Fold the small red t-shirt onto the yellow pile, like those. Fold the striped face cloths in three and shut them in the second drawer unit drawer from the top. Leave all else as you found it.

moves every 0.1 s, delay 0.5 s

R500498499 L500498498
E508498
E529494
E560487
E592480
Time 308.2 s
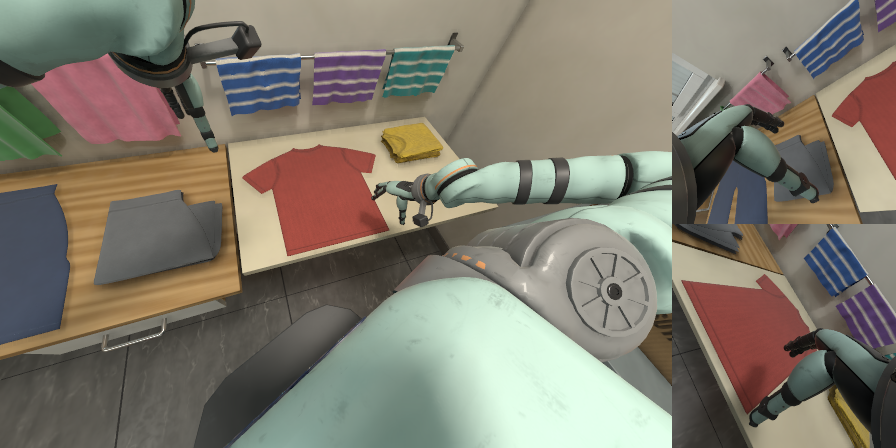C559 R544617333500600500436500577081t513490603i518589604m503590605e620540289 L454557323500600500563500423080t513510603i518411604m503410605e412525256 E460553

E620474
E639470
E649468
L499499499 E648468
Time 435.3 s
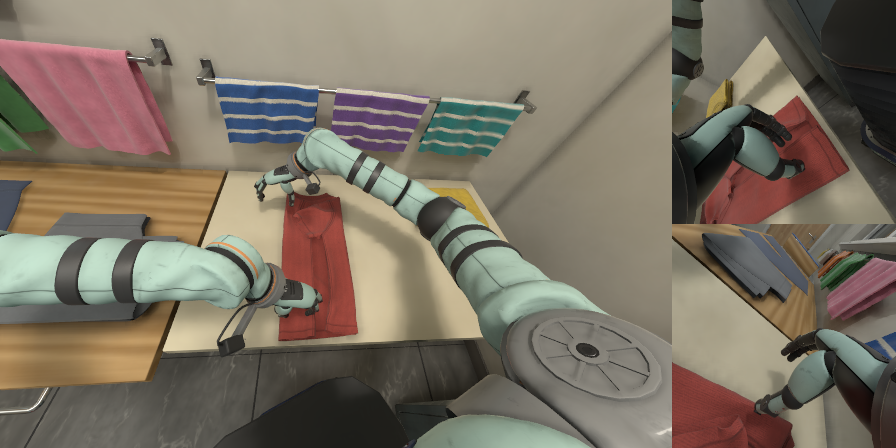C551 R473611354491600499401491511067t513500605i518579605m504579605e562579317 L494614283491600499403491477029t513482605i517440606m504439605e406550262 E474539

L510501503500504498500t500516500i500484500m500484500
L510501504500505498500t500516500i500485500m500485500
L510502503500505498500
L509503502500504498500
L509504502501504497500
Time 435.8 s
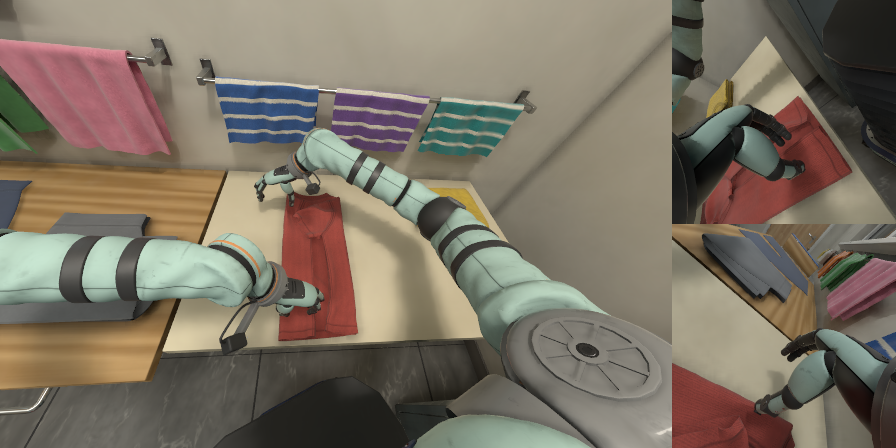C551 R473611354491600499401491511067t513500605i518579605m504579605e562579317 L495614284492600499403492478039t513486605i518435606m503435605e408551263 E474539

L509505502501503498500
L509507501500503498500
L507507501500503498500
L506508501
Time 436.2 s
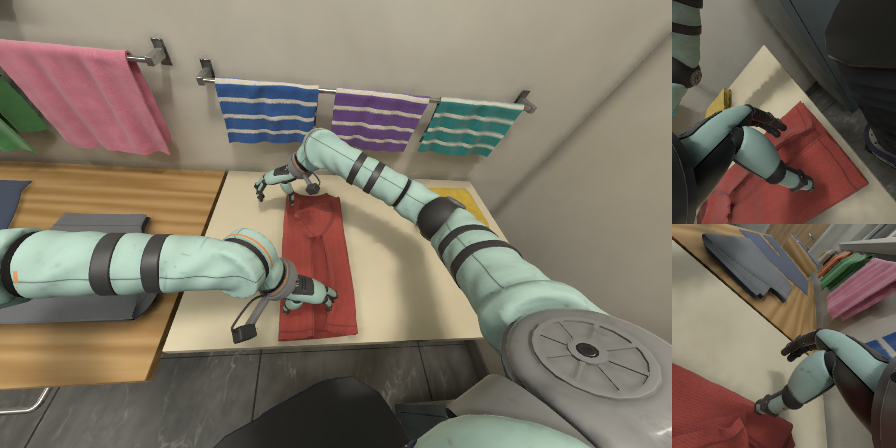C551 R473611354491600499401491511067t513500605i518579605m504579605e562579317 L500616286495600499401495485073t513504605i518418606m503418605e411554265 E474539

L504509500500501499500
L501510499500502499500
L500510499501501499500
L500510499
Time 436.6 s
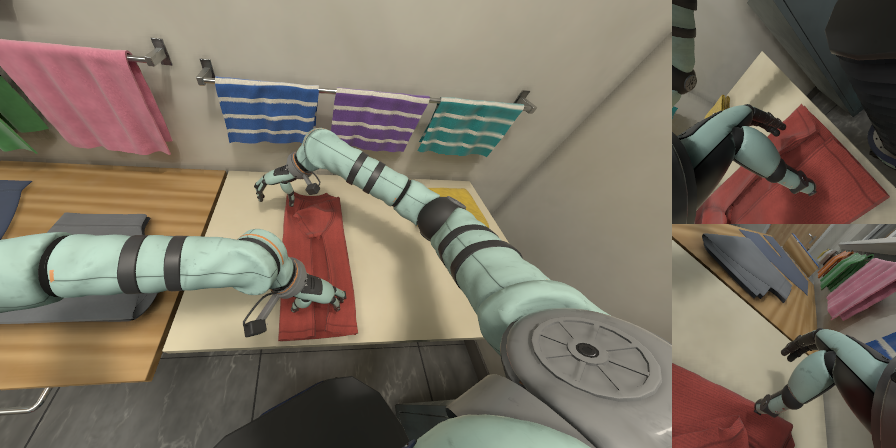C551 R473611354491600499401491511067t513500605i518579605m504579605e562579317 L504619287498600499400498490074t513505605i518417606m503417605e414558266 E474539

L500508499
L500505499
hold
hold
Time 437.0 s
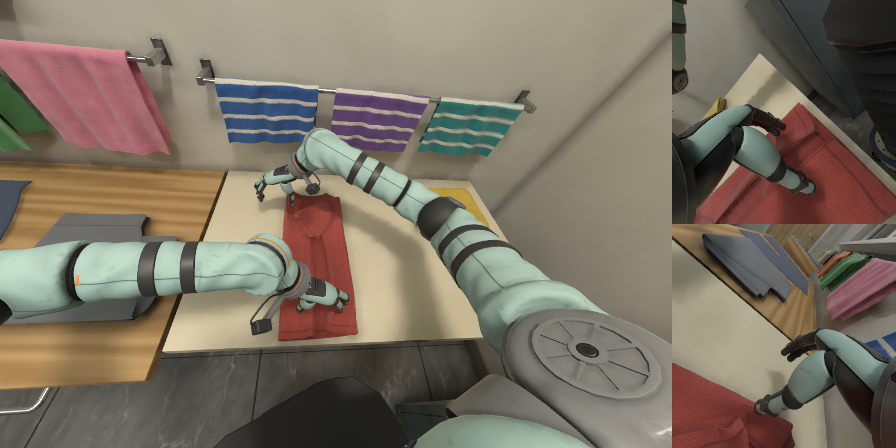C551 R473611354491600499401491511067t513500605i518579605m504579605e562579317 L505624287500600499400500493074t513505605i518417606m503417605e415563266 E474539

L500499498
hold
hold
L499499499
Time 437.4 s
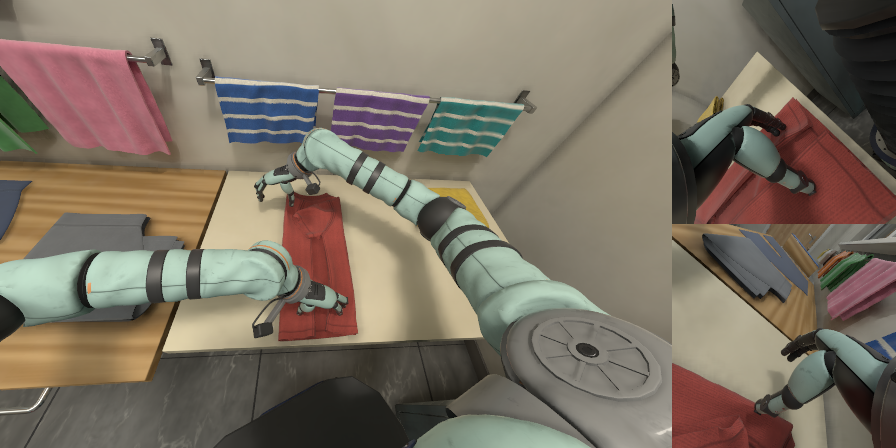C551 R473611354491600499401491511067t513500605i518579605m504579605e562579317 L506627287500600500400500493074t513505605i518417606m503417605e416565265 E474539

L499500499
hold
L500500498
L500500499
L500500498
L500501496
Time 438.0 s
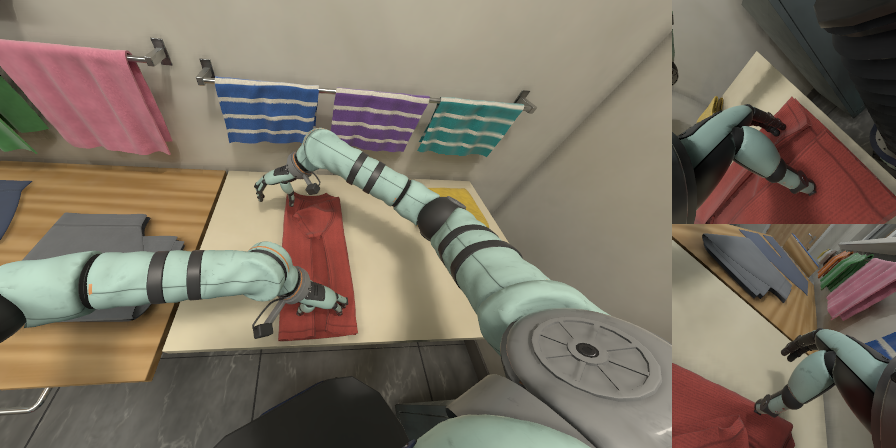C551 R473611354491600499401491511067t513500605i518579605m504579605e562579317 L505628287500600500400500493074t513505605i518417606m503417605e415565265 E474539

L500501494
L500501492i500500499
L500500492
L500500492i501500499
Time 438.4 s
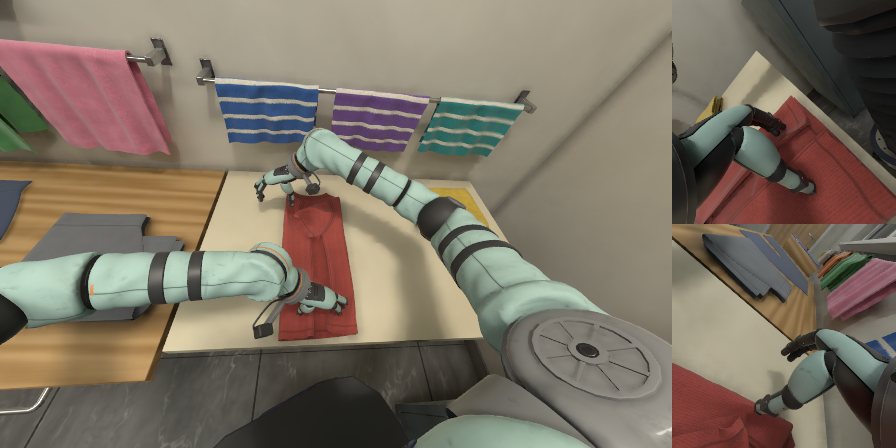C551 R473611354491600499401491511067t513500605i518579605m504579605e562579317 L506628287500600500400500493075t513505605i518417606m503417605e416566265 E474539

R500498499 L500500492m501500500
L500500491i501500500
L501500491t501499499
L501500492
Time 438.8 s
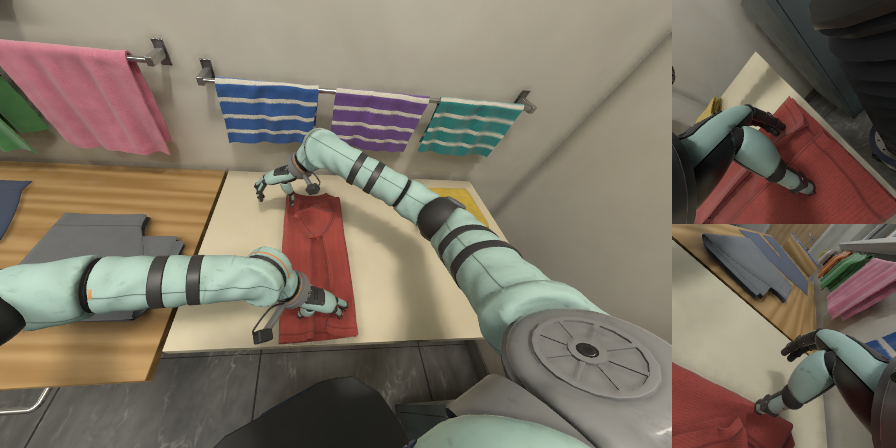C551 R473612354491600499401491511067t513500605i518579605m504579605e562579317 L506628285500600500400500493075t512505605i517417605m503417605e415566265 E474539

L500500492t502499500i500500501
L500500491m501500501
L501500491
L501500492
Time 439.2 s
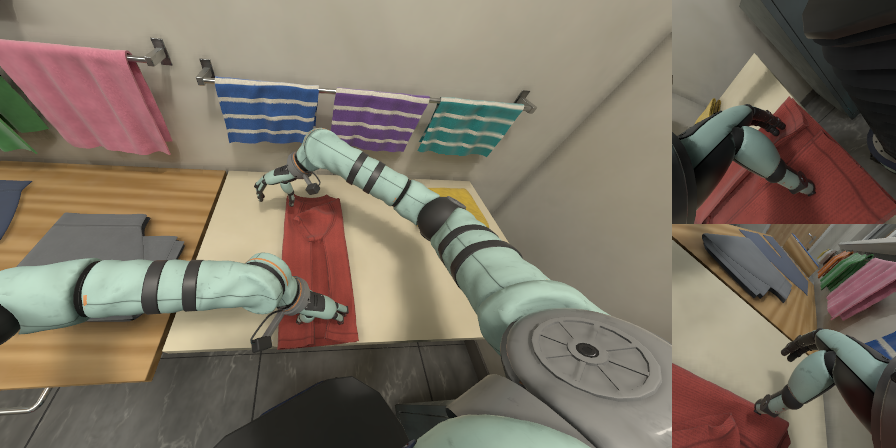C551 R473612354491600499401491511067t513500605i518579605m504579605e562579317 L506628282500600501400500493075t512505604i518417605m503417605e414566264 E474539

L500500492t501500500
Lm501501500
Li500501500
hold
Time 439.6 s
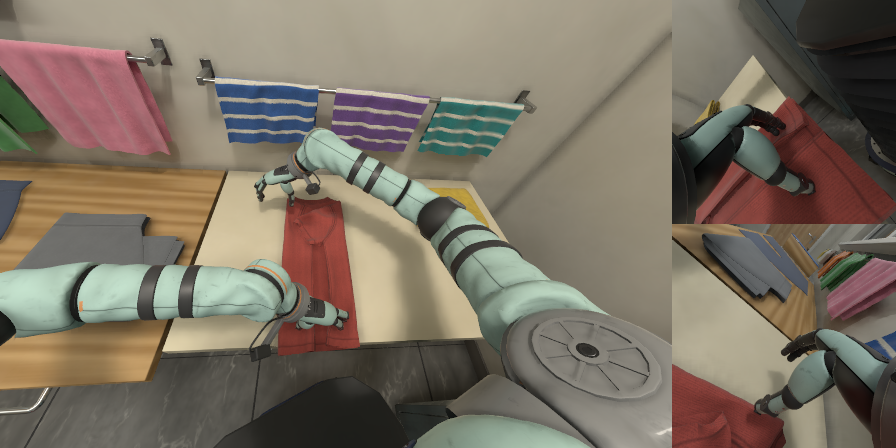C551 R473611354491600499401491511067t513500605i518579605m504579605e562579317 L506628280500600500400500492075t513504604i518417606m503416605e414567264 E474539

hold
L500500498
Lm501502500
L500500497
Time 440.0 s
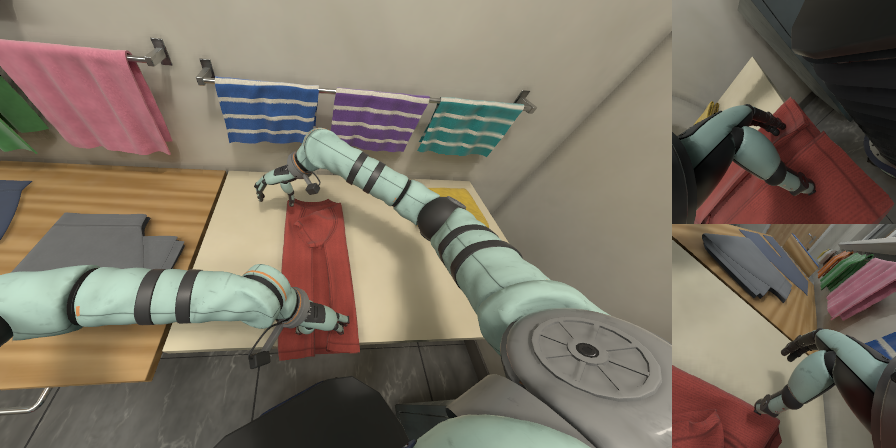C551 R473611354491600499401491511067t513500605i518579605m504579605e562579317 L506628278500600500400500493075t513504604i518417605m503416605e413567264 E474539

L500500495
L500500494
L500500493t502500501
L500500493
L500500493
L500500494
Lt501499500m501500501
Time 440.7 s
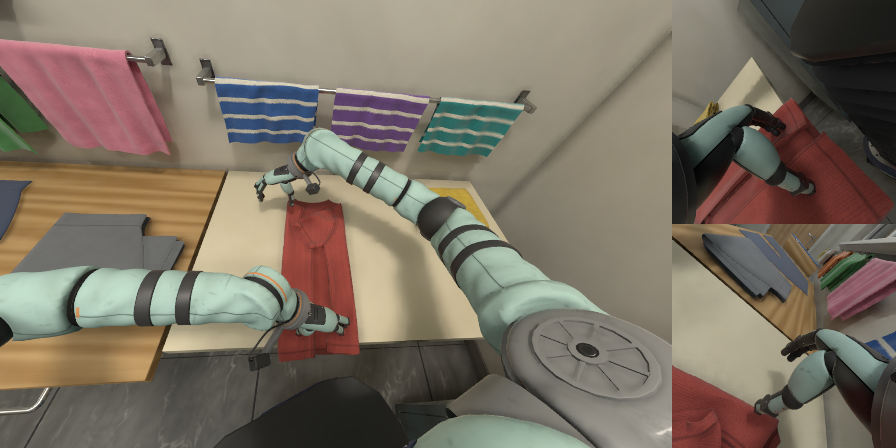C551 R473611354491600499401491511067t513500605i518579605m504579605e562579317 L506628277500600500400500493074t513504604i518417605m504417605e413567263 E474539

L500500497t501501500m500501501
Lt500496501i500503501m500503501
Lt500492502i500506501m500504500
Lt500490502i500507501m500504500
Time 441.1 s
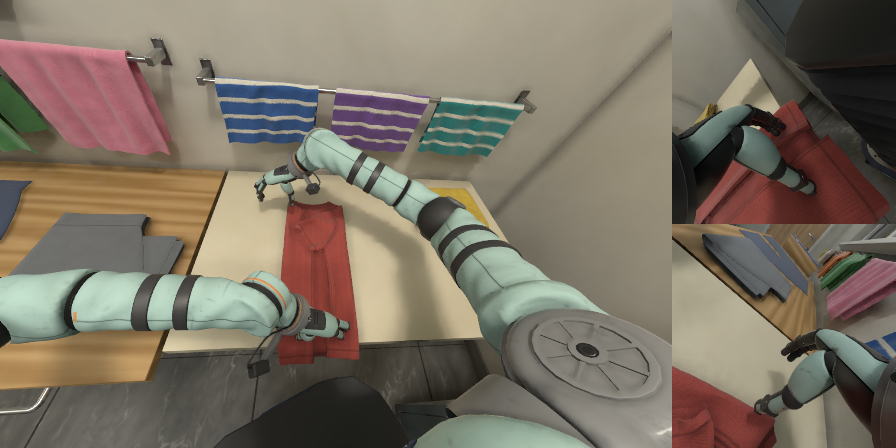C551 R473611354491600499401491511067t513500605i518579605m504579605e562579317 L506628275500600500400500493075t513505605i518417605m504417605e413567263 E474539

Lt500490502i500506501m500504500
hold
Lt501496500i500502500
Lt501499500i500501500m500501500
Lt501500500i500499500
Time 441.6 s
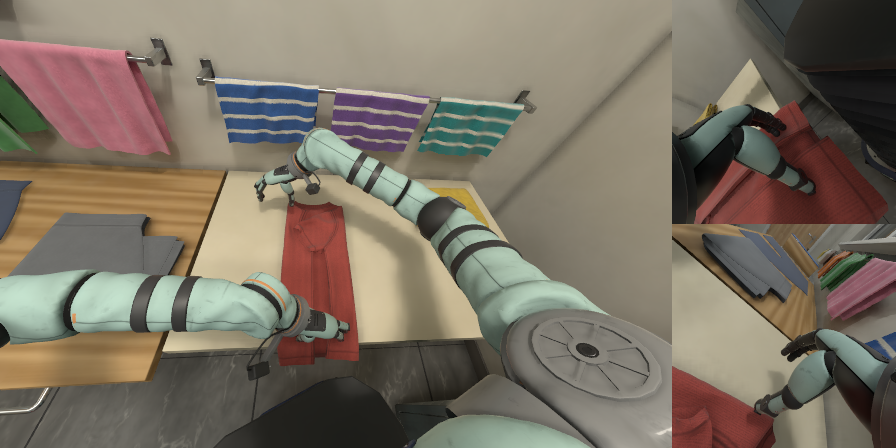C551 R473611354491600499401491511067t513500605i518579605m504579605e562579317 L506628275500600500400500493070t512502606i518420606m503419605e413568263 E474539

Lt501501500
Rt500502500i500498500m500498500 L500500499
R500497499500502500500t500508500i500493500m500492500 L498492501t501494500i500504500m500503500
R500496499500504499500t500506500i500498500m500496500 L496482503499498500500t501486500i500508500m500505500
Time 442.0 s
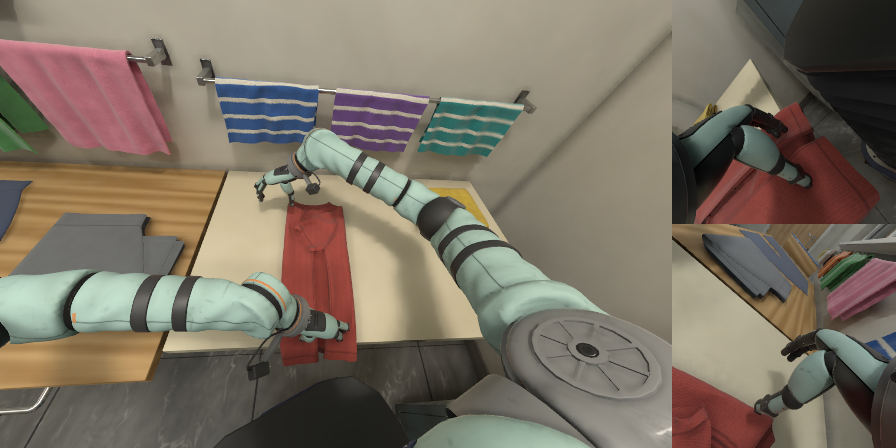C551 R473611354491600499401491511067t513500605i518579605m504579605e562579317 L506628275500600500400500493063t512498606i517423607m503421605e413567263 E474539

R500495498500507498500t500506500i500497500 L493474508499494500500t501486500i500509500m500505500
R499494498500510498500t500501500m500498500 L488470512500491500500t500489499i500507500m500505500
R498493498500510499500t500504500i500496500m500495500 L483473515500487500500t499513498i500493499m500501500
R498495498500506500500t500504500i500496500 L487484510500490500500t499510499i500496499m500505500
Rt500504500i500496500m500496500 L495495503t500506499i500498499m500505500
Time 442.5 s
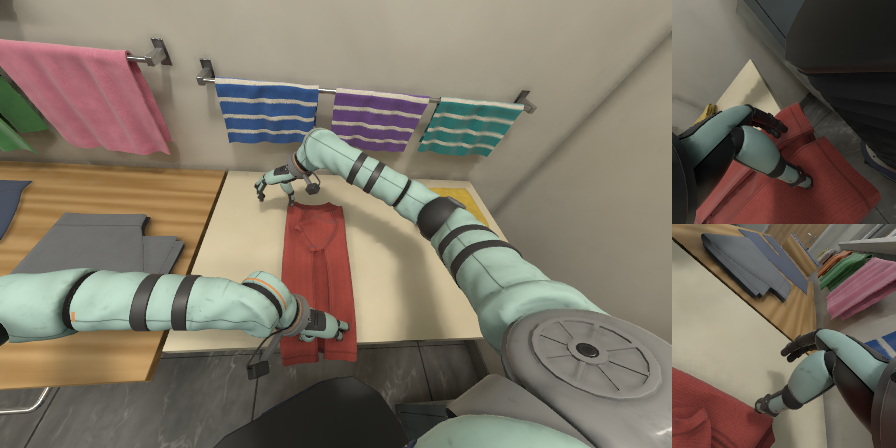C551 R473611354491600499401492513058t513504605i518575605m504575605e562579317 L506626275500600500400500492059t513495606i517425607m503423605e412564264 E474539

Rt500503500i500498500m500499500 Lt500500499i500506499
Rt500510499i500493499m500496499 Li500503500
Rt500502500i500498500m500499500 Lt500497500i500503500
Rt500498500 Li500502500m500502500
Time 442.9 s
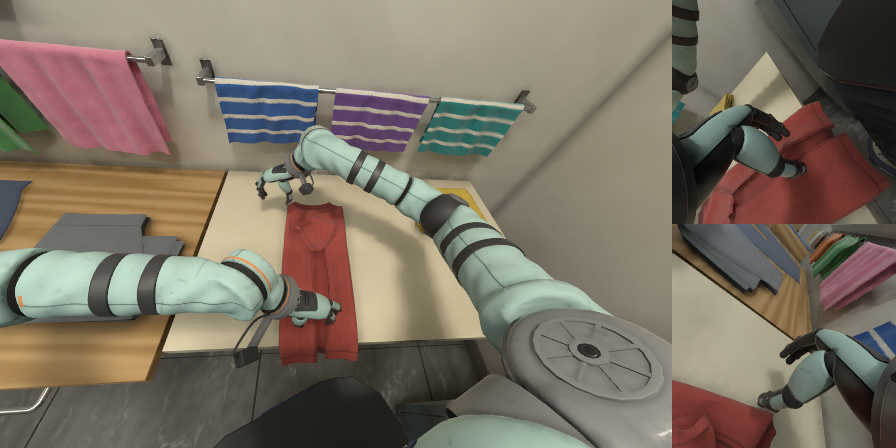C551 R472609354494600500404494526051t513508605i518572605m504571605e563578318 L500615281500600499403500477050t513491606i517428606m503427605e407556262 E474539

Lt501489499i500507499m500504499 B500500495
Lt500500499i501500500m500500499 B500501482
Lt500500499i500499500m500498500 B501502466
Lt500503500 B501503452
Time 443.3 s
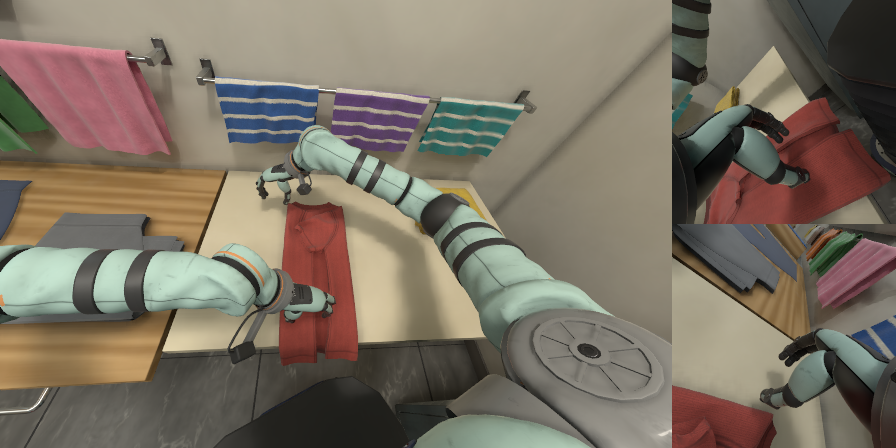C551 R472609354493600500404494526040t513515604i518566605m504567605e563578318 L500615281500600499403500476049t513493605i517431606m503432605e407556262 E474539

Li500499500 B501504441
B501504435
B501504435
B501504440
